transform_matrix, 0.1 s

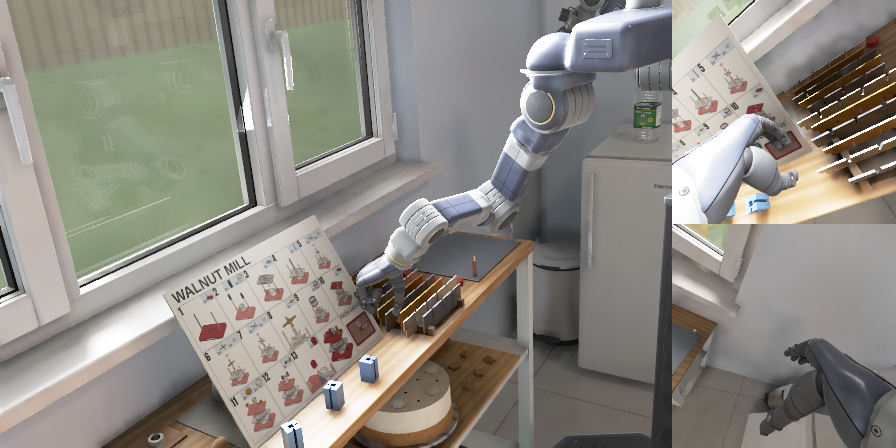R 459 -374 422, 0 0 -100, 100 0 0, 96, tips 15 -12 123, 21 106 124, 4 106 125, -13 107 122, -28 104 102. L 309 473 92, 3 -7 -100, -95 -32 0, 37, tips 15 -21 124, 24 -73 125, 7 -73 126, -10 -40 66, -22 -39 59. Base. Camera -590 1290 706, 74 -59 -33, -65 -75 -10
right matrix: 0.000 1.000 -0.001 0.459 1.000 0.000 0.004 -0.374 0.004 -0.001 -1.000 0.422; gripper: 0.096; thumb: 0.015 -0.012 0.123; index: 0.021 0.106 0.124; middle: 0.004 0.106 0.125; ring: -0.013 0.107 0.122; little: -0.028 0.104 0.102
left matrix: 0.322 -0.946 0.025 0.309 -0.944 -0.323 -0.070 0.473 0.074 -0.001 -0.997 0.092; gripper: 0.037; thumb: 0.015 -0.021 0.124; index: 0.024 -0.073 0.125; middle: 0.007 -0.073 0.126; ring: -0.010 -0.040 0.066; little: -0.022 -0.039 0.059
base: 0.000 0.000 0.000

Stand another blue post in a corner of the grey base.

right matrix: 0.000 1.000 -0.001 0.460 1.000 0.000 0.002 -0.374 0.002 -0.001 -1.000 0.422
left matrix: 0.338 -0.941 0.023 0.293 -0.939 -0.339 -0.050 0.522 0.055 -0.004 -0.998 0.092; middle: 0.007 -0.073 0.125
